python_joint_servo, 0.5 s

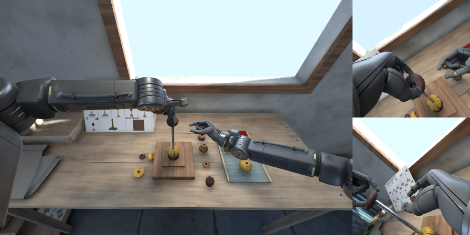R joints 65 53 -97 100 63 23 95, 535 -68 1014, -3 100 -1, 100 3 0, 8, tips 13 25 105, 13 54 106, 5 37 63, -8 34 55, -18 32 50. L joints 102 32 -98 113 62 -68 92, 520 10 1078, -1 -23 -97, -100 2 0, 18, tips 13 -19 104, 13 -62 106, 5 -38 53, -8 -36 47, -18 -35 43. Torso joints 756. Base. Head 0 42. Camera 138 -1 1433, 74 0 -67, 0 -100 0
right.servo_j([1.142, 0.928, -1.689, 1.754, 1.103, 0.393, 1.660])
right.gripper.move(0.008)
right.move_thumb(0.013, 0.025, 0.105)
right.move_index(0.013, 0.054, 0.106)
right.move_middle(0.005, 0.037, 0.063)
right.move_ring(-0.008, 0.034, 0.055)
right.move_little(-0.018, 0.032, 0.050)
left.servo_j([1.786, 0.552, -1.710, 1.968, 1.089, -1.194, 1.607])
left.gripper.move(0.018)
left.move_thumb(0.013, -0.019, 0.104)
left.move_index(0.013, -0.062, 0.106)
left.move_middle(0.005, -0.038, 0.053)
left.move_ring(-0.008, -0.036, 0.047)
left.move_little(-0.018, -0.035, 0.043)
torso.move(0.756)
base.move(0.000, 0.000, 0.000)
head.move(0.001, 0.735)

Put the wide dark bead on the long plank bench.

right.servo_j([0.872, 0.797, -1.291, 1.863, 1.575, 0.113, 1.044])
right.move_thumb(0.013, 0.025, 0.104)
right.move_middle(0.005, 0.037, 0.062)
right.move_little(-0.017, 0.032, 0.050)
left.servo_j([1.785, 0.553, -1.711, 1.972, 1.081, -1.194, 1.612])
left.gripper.move(0.003)
left.move_thumb(0.013, -0.026, 0.103)
left.move_index(0.014, -0.052, 0.104)
left.move_ring(-0.008, -0.036, 0.048)
head.move(-0.002, 0.735)
